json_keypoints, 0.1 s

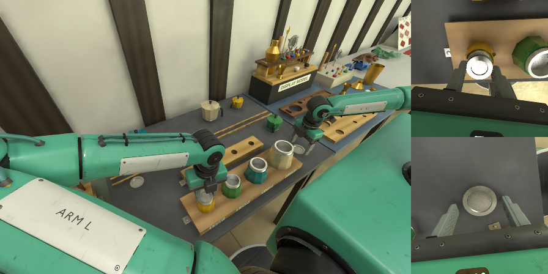R 366 -369 24, 0 1 -100, -97 23 0, 76. L 364 145 95, -1 1 -100, -22 -97 -1, 43. Base. Camera 109 314 619, 62 -40 -68, -55 -84 0
{"right": {"points": [366.1, -369.7, 143.9, 413.2, -380.0, 24.0, 319.7, -357.8, 23.8]}, "left": {"points": [365.0, 144.0, 215.0, 357.1, 114.3, 94.8, 371.3, 175.8, 95.2]}, "base": [0.0, 0.0, 0.000]}

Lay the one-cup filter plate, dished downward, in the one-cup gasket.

{"right": {"points": [366.5, -369.0, 134.9, 413.7, -379.4, 15.0, 320.1, -357.1, 14.8]}, "left": {"points": [364.9, 143.8, 209.4, 357.9, 117.0, 89.2, 370.8, 172.5, 89.6]}, "base": [0.1, -0.1, 0.000]}
